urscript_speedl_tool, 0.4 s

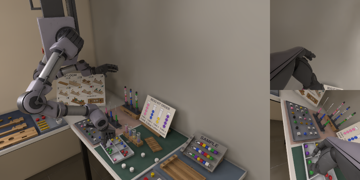R -195 738 901, 0 98 -19, 21 18 96, 10, tips 15 29 125, 22 64 126, 5 43 74, -11 40 66, -27 38 59. L -196 456 1386, 75 22 -62, -65 37 -66, 96, tips 15 12 123, 26 -105 124, 5 -106 125, -16 -106 121, -40 -102 103. Base. Camera 1560, -1 41 91, 100 3 0

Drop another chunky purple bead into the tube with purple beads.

speedl(in_tool([0.023, 0.010, 0.056, 0.01, 0.01, 0.02]), a=5) # right
rq_move(229) # right
set_thumb([0.000, 0.000, 0.000]) # right
set_index([0.000, 0.000, 0.000]) # right
set_middle([0.000, 0.000, 0.000]) # right
set_ring([0.000, 0.000, 0.000]) # right
set_little([0.000, 0.000, 0.000]) # right
speedl(in_tool([0.000, 0.000, 0.000, 0.00, 0.00, 0.00]), a=5) # left
rq_move(0) # left
set_thumb([0.000, 0.000, 0.000]) # left
set_index([0.000, 0.000, 0.000]) # left
set_middle([0.000, 0.000, 0.000]) # left
set_ring([0.000, 0.000, 0.000]) # left
set_little([0.000, 0.000, 0.000]) # left
set_base([0.000, 0.000, 0.000])
